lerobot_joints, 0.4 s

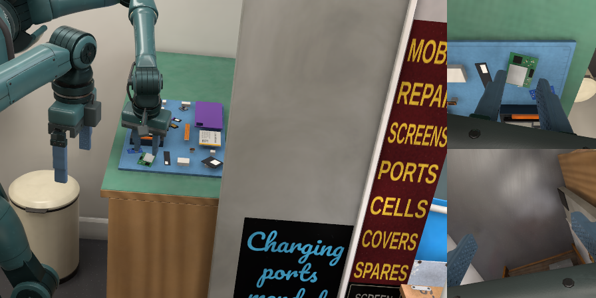R joints 111 55 -90 121 -71 98 -113, 362 -206 262, 0 0 -100, 0 100 0, 110. L joints 102 42 -124 115 -96 77 -21, 388 232 55, -3 26 -97, -100 5 4, 35. Torso joints 429. Base. Camera 729 -1193 880, -9 87 -48, 98 16 10
{"right_j1.pos": 110.6, "right_j2.pos": 55.2, "right_j3.pos": -90.2, "right_j4.pos": 121.3, "right_j5.pos": -71.2, "right_j6.pos": 97.9, "right_j7.pos": -112.5, "right_grip.pos": 100, "left_j1.pos": 102.4, "left_j2.pos": 42.0, "left_j3.pos": -124.4, "left_j4.pos": 115.1, "left_j5.pos": -95.8, "left_j6.pos": 77.2, "left_j7.pos": -21.3, "left_grip.pos": 32, "t1.pos": 429.1, "forward.pos": 0.0, "left.pos": 0.0, "turn_left.pos": 0.0}

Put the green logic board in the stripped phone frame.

{"right_j1.pos": 110.5, "right_j2.pos": 55.1, "right_j3.pos": -90.3, "right_j4.pos": 121.3, "right_j5.pos": -71.2, "right_j6.pos": 97.9, "right_j7.pos": -112.5, "right_grip.pos": 100, "left_j1.pos": 99.7, "left_j2.pos": 42.8, "left_j3.pos": -125.1, "left_j4.pos": 113.3, "left_j5.pos": -97.4, "left_j6.pos": 74.6, "left_j7.pos": -23.1, "left_grip.pos": 32, "t1.pos": 429.0, "forward.pos": 0.0, "left.pos": -0.1, "turn_left.pos": 0.0}
